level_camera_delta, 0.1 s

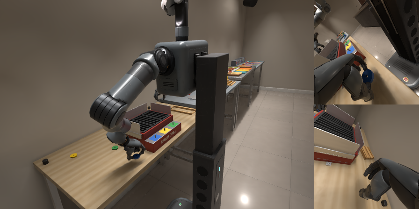R 3 488 1526, 0 100 0, -95 0 -32, 39, tips 16 19 124, 26 74 125, 6 75 125, -13 40 67. L -159 613 851, -7 99 10, -72 2 -69, 20, tips 17 -21 108, 26 -71 109, 6 -44 65, -13 -41 58. Base. Camera 656, -2 33 94, 100 6 0

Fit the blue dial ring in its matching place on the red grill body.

R500500500500500500501t500500500i500500500m500500500r500500500 L510455515500501500485t501497499i500504499m500500500r500500500 B500500500
